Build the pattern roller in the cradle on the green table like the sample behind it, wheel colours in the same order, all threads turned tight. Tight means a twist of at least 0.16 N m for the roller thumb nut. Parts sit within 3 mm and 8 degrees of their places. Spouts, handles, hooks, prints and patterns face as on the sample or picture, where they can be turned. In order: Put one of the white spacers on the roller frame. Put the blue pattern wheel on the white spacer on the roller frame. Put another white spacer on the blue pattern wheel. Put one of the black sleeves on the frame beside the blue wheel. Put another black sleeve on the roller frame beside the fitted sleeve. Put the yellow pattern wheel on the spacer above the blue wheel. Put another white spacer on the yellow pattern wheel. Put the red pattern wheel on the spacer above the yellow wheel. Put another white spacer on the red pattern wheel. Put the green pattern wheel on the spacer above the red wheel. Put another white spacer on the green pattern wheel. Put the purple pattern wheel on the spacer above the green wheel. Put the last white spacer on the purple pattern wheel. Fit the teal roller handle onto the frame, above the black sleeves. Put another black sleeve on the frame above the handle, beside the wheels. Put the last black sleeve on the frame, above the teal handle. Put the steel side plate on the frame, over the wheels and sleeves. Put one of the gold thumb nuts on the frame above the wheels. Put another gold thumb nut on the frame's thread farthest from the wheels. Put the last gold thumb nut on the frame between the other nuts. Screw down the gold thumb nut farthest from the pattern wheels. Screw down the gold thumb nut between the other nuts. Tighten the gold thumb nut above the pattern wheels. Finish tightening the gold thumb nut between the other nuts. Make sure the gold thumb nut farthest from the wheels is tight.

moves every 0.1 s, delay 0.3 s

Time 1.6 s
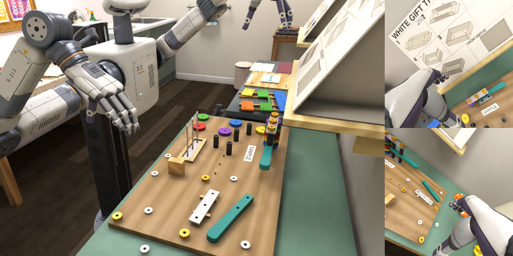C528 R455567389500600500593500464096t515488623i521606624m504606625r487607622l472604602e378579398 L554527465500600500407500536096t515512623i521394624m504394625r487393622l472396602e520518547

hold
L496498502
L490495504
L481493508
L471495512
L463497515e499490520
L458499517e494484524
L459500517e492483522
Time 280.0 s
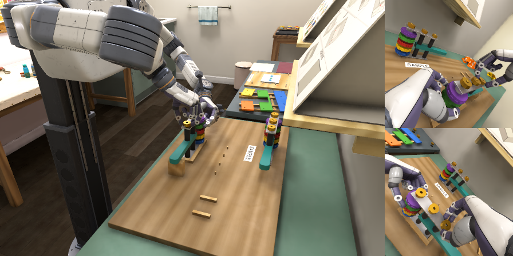C528 R496599455500600500600500496022t515526624i524564625m506564625r490540566l478539560e473520378 L506613480446534423418500558032t515486624i515423625m506455563r490457556l478458551e476565596

Ri500495500m500501500
Rt501507499i499498499m500498499
Rt502519495i498493497m500493496r500500498l501501498
Rt502524493i498490496m499489495r500500497
R500500500500508500500i498489496l501500497
R500500500500525500500i498488495m499488495r500500497l501500497e512513519
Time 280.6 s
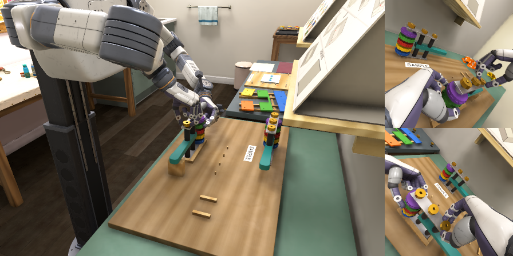C528 R496599455500600500600500496019t515526624i524559626m506561625r490540566l478539560e473520378 L506613480446534423418500558032t515486624i515423625m506455563r490457556l478458551e476565596

R500500500500539500500r500500497
R500500499499546500500t504523493l500500498e517526534
R499500499499538500500t507526491i498488495m500485493r500500497l500500498
R499500499499522500500t510528489i497487495m500484492l500500498
Rt512529489i497487495m499482491r500500497l500501498
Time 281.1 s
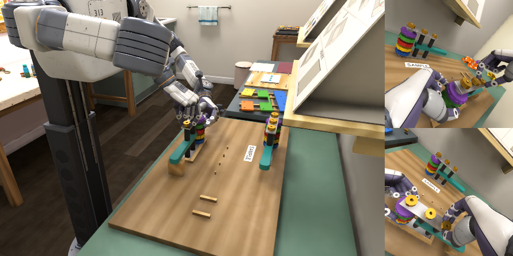C528 R496599455500600501595500468015t511528624i524557625m506560625r490540562l479540556e477525384 L506613480446534423418500558032t515486624i515423625m506455563r490457556l478458551e476565596

Rt513529489l500501498
Rt514529489r499501498
Rt518528489i496487494l500501499
Rt518528489i497490496
Rm502484492
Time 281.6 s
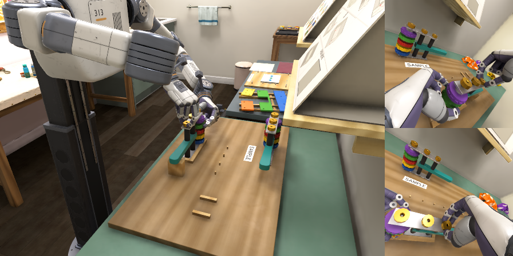C528 R496599455500600500578500437013t508530623i525556625m504560625r491540558l479540553e480532391 L506613480446534423418500558032t515486624i515423625m506455563r490457556l478458551e476565596

Ri497488495m502485492
Ri496487495m502486493
Ri496486494
Ri497489495m500486493
hold
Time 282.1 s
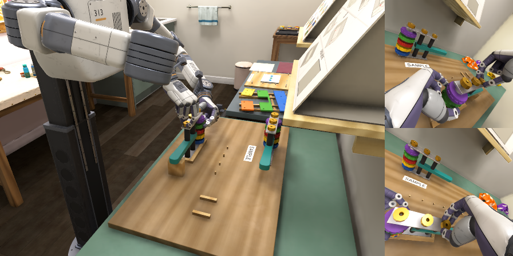C528 R496599455500600500578500437014t516530624i525558625m505559625r490541557l478541552e480532391 L506613480446534423418500558032t515486624i515423625m506455563r490457556l478458551e476565596

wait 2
Rt509516495i498494498m500492496
Rt501501500i500499500m500499500
Rt500498500i500502500m500502500
Rt500496500i500504500m500504500
Rt500494500i501509500m500508500r500500502l500499501
Ri499509500m501509500r500498503l500500503
Rt499498500i498506500m501506500r500499506l500499503
Rt499501500m501502499r500500504l501498504 Lt499485498i501515498
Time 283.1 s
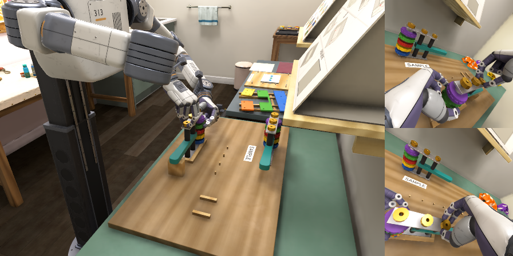C528 R496599455500600500578500437019t516527624i526561625m505562625r490541557l478541552e480532391 L506613480446534423418500558032t515486624i515423625m506455563r490457556l478458551e476565596

Rm500499500r500500503l501498503
Rt500502500m500499500r500500502l501499503
Rr500500502
Rr500500502l500500502 Lt499486498i501514497
Ri499500500 Lt499487499i501513498
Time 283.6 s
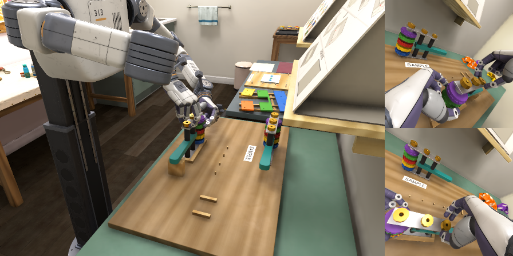C528 R496599455500600500578500437031t515523624i525569625m506570625r490540562l479539556e480532391 L506613480446534423418500558032t515486624i515423625m506455563r490457556l478458551e476565596

Rr500500501
Rl500500501 Lt499486498i501514498
R500499500t500496500i500503500m500504500 Lt499484498i501515498
R501492500
R501485501500499500500
R502479504500497500500t500499500m500501500 Lt499485498
R502477507500495500500 Lt499487498i501514497
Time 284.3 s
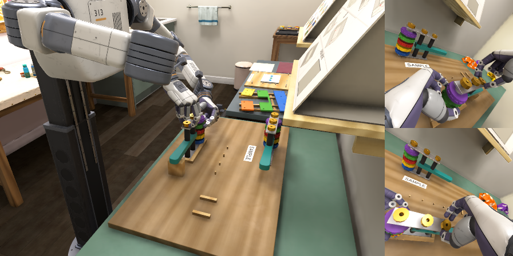C528 R496599455500600500578500437030t515524624i524569625m506569625r490540566l478539559e480532391 L506613480446534423418500558032t515486625i515423625m506455563r490457556l478458551e476565596

R503482510500492500500 Li501513498
R504491512500491500500 Lt499488498i501512498
R505503513500490500500e503496505 Lt499486498i502514498
R506512514500489500500e503500507 Lt499484498i502515497
R505518514500489500500e503504507 Li501516497
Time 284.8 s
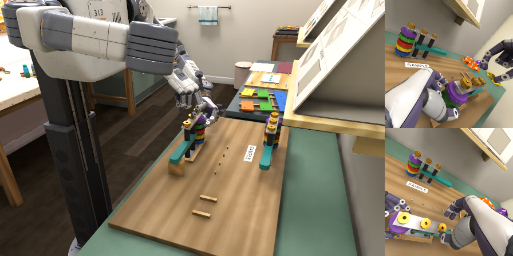C528 R496590457500600500581500441036t515521624i524572625m506573625r490540566l478539560e481527391 L506613480446534423418500558033t515486625i515423625m506455563r490457556l478458551e476565596

R505520515500489500500e503507507 Lt499483498i501517497
R504517512500491500500e502507505 Lt499482498
R503514509500493500500e502503505
R502508505501496500500e501501504 Lt500483498
Re500500501 Lt499485498i501515498
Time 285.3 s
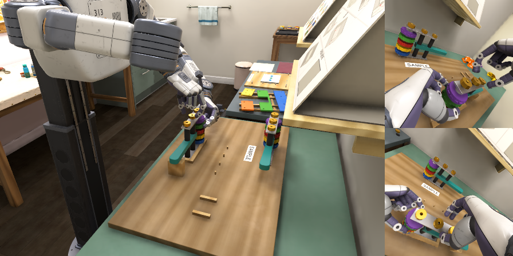C528 R499595465500600500591500458036t515521624i524572625m506573625r490540566l478539560e482527395 L506613480446534423418500558032t515486624i515423625m506455563r490457556l478458551e476565596

Lt499486498i501514498
R500500500500500500500 Lt499487498
Li502513498
R501500501
R504499501 Lt499486498i502515497
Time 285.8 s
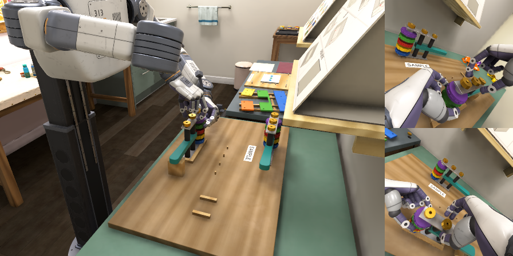C528 R500599467500600500594500465036t515521624i524572625m506573625r490540566l478539560e483528396 L506613480446534423418500558032t515486625i515423625m506455563r490457556l478458551e476565596

R508499502 Lt499484498i501516497
R512500502 Lt499483498i501518497
R514500502 Lt499481497i501519496
R515500503
R514500501 Lt499483498i501518497
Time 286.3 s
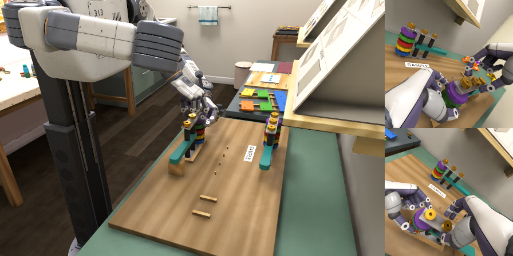C528 R501599468500600500594500465036t515521624i524572625m506573625r490540566l478539560e483528397 L506613480446534423418500558032t515486624i516423625m506455563r490457556l478458551e476565596

R513500498t499504500 Li501517497
R512500494t499505500 Lt499484498
R509500490t498506500 Lt499485498i501516497
R506500487 Lt499486498i501515498
R501500486t496504499 Lt499487498i501514498
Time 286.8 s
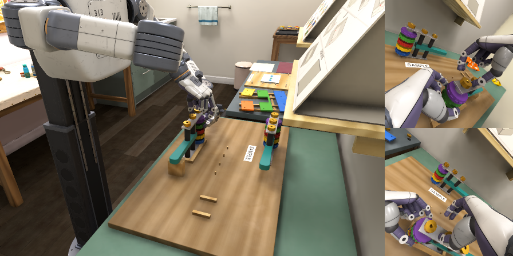C528 R508599469500600500594500465039t516518625i524572625m506573625r490540566l478539560e483528397 L506613480446534423418500558032t515486625i515423625m506455563r490457556l478458551e476565596

R496501487t496501499
R492501489t496499500 Lt499488499i501513498
R489501492t496496500e497497494 Lt499486499i501514498
R488500495t497495501 Lt499485498i501515497
R487500500t498494500 Lt499483497i501515497
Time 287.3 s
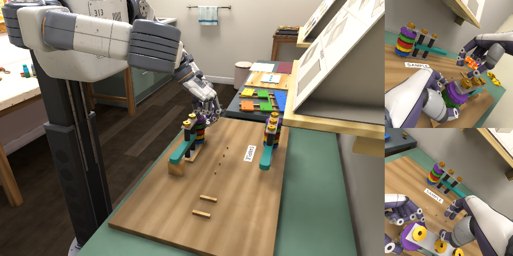C528 R510599463500600500593500464031t516526624i524572625m506573625r490540566l478539560e481527392 L506613480446534423418500558033t515486624i515423625m506455563r490457556l478458551e476565596

R488501505t499493501 Lt499484498
R490501509t501493501
R494500512t502494501
R498500514t503496500
R503500514t505498500
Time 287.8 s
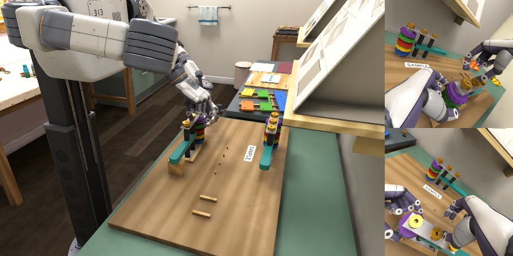C528 R504599461500600500594500465033t512524624i524572625m506573625r490540566l478539560e480527391 L506613480446534423419500558033t515487624i515424625m506455563r490457556l478458551e476565596

R507500512
R510500508t505503500
R512500504t503504500
R513500500t502505500e501496502 Lt499483497i502516497
R512500496t500506500
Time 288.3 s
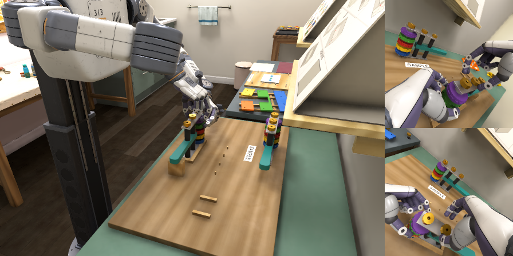C528 R504599467500600500594500465041t514516624i524572625m506573625r490540566l478539560e482528396 L506613480446534423418500558032t515486625i515423625m506455563r490457556l478458551e476565596

R511500493
R508500489t498506499
R504500487t497505499 Li501518497
R500500486t495503499 Lt499483498
R495500487t494500500
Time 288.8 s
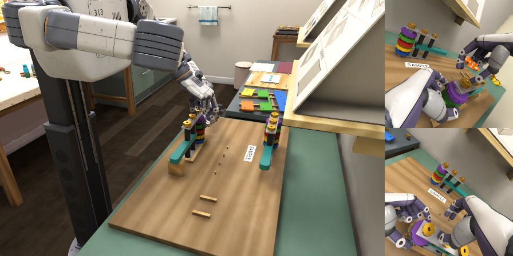C528 R509599468500600500594500465037t519520625i524572625m506573625r490540566l478539560e483527396 L506613481446534423418500558032t515486624i515423625m506455563r490457556l478458551e476565596

R491500490 Li502517497
R488501493t496496501
R488501498 Lt499484498i502515498
R488501503t499495501e501500501 Lt499485498
R489500507t500494501e503500506
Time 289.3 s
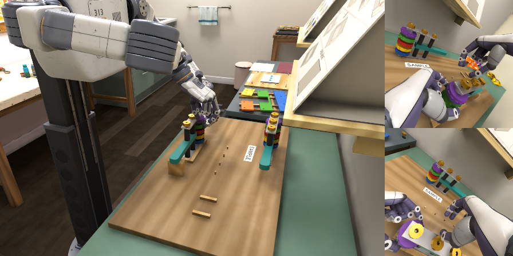C528 R509599462500600500593500464031t515526624i524572625m506573625r490540566l478539560e480527391 L506613480446534423418500558033t515486625i515424625m506455563r490457556l478458551e476565596

R491500510e505500511
R495500512t503494500e505503512 Li500514497
R500500514e505504512
R504500513t505498500e505502513
R508500511t506501500
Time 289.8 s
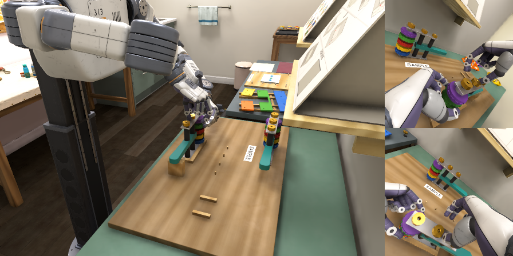C528 R503599463500600500594500465035t510522624i524572625m506573625r490540566l478539560e481527392 L506613480446534423418500558033t515487625i516424626m506455563r490457556l478458551e476565596

R511500508t505503500
R513499504t504505500 Lt500484498i502515498
R514500499t502506500
R512500494t501505500 Lt500483497i502516497
R509500491t499505499
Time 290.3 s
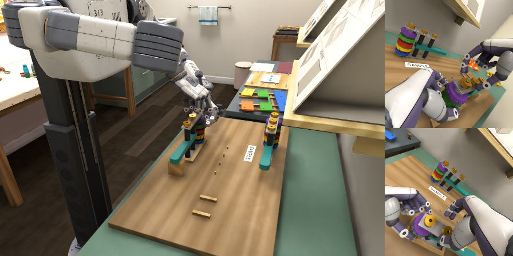C528 R504599468500600500594500465041t515516625i524572625m506573625r490540566l478539560e483528397 L506613480446534423418500558033t515486624i515423625m506455563r490457556l478458551e476565596

R506500488t498503499
R503500490t496502499 Lt499484498
R501501494t495501500
Rt495499500
Rt495498501
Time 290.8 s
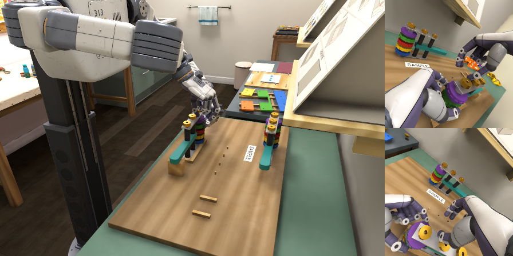C528 R510599467500600500593500464035t520522624i524572625m506573625r490540566l478539560e482527395 L506613480446534423418500558032t515486624i516423625m506455563r490457556l478458551e476565597

Lt499483498
Rt496497501
Rt497496500
Rt497495500
R498500497
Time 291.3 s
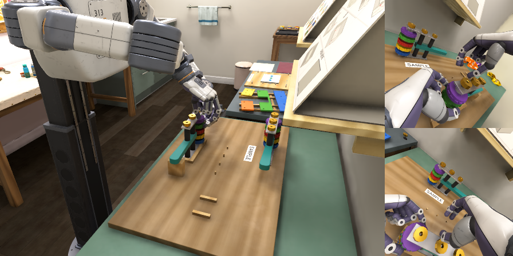C528 R511599464500600500593500464032t515525624i524572625m506573625r490540566l478539560e481527393 L506613480446534423418500558032t515486624i516423625m506455563r490457556l478458551e476565596

R496500493t498495500
R493500491t498495500
R490501491t498495500
R488501495t498494501e498498496
R487501500e500499500
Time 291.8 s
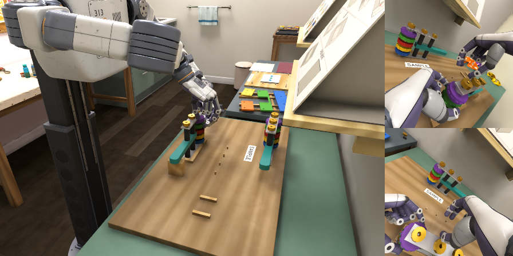C528 R510599463500600500593500464034t515523624i524572625m506573625r490540566l478539560e481527392 L506613480445534423419500558033t515487624i516424625m506455563r490457556l478458551e476565596

R488500505t500495501e502500504 Lt500481497i501516497
R490500509t502496500
R494500511t503497500
R497500513t504499500
R497500512t505500500
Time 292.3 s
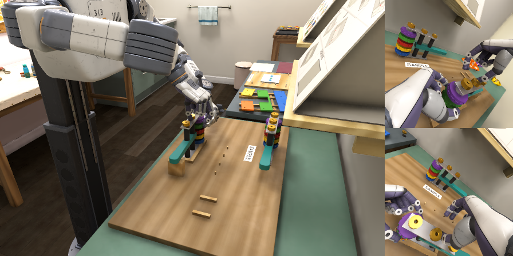C528 R505599461500600500594500465037t511520625i524572625m506573625r490540566l478539560e480527390 L506613480446534424419500558033t515487624i516424625m506455563r490457556l478458551e476565596

R493500509t504502500 Lt499483498
R491501505t502503500
Rt500504500
Rt499503500
R500500500
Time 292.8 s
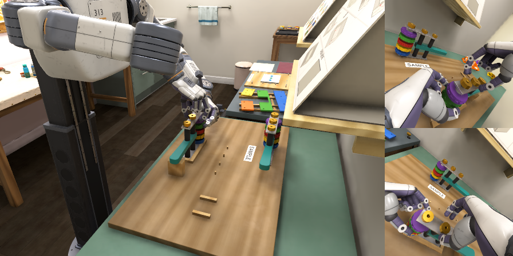C528 R502599466500600500594500465040t515517625i524572625m506573625r490540566l478539560e482529395 L506613480446534423418500558032t515486624i515424625m506455563r490457556l478458551e476565596

hold
R500500499
R501500493
R503500487
R505500484
R507500485e495492488
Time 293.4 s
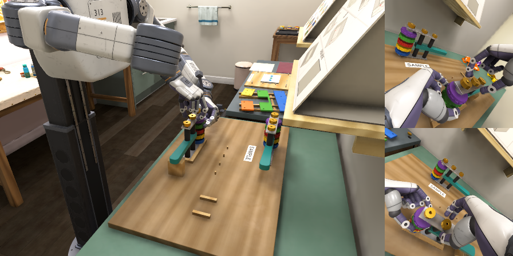C528 R500599467500600500594500465036t515521625i524572625m506573625r490540566l478539560e482529396 L506613480446534423418500558033t515486625i515424625m506455563r490457556l478458551e476565596

R509500488e496492490
R512500491
R514500494
R514500497
R505500503
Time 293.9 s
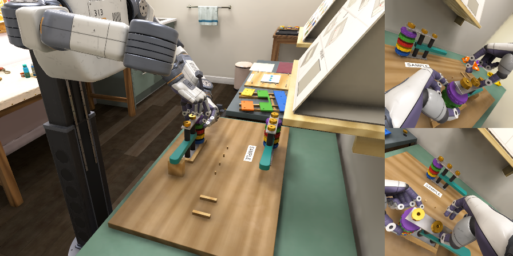C528 R502599461500600500594500465036t515521625i524572625m506573625r490540566l478539560e480526390 L506613480446534423418500558033t515486625i515424625m506455563r490457556l478458551e476565596

R495500508
R490500510
R490500510
R492500511t502498500
R495500513t504497500
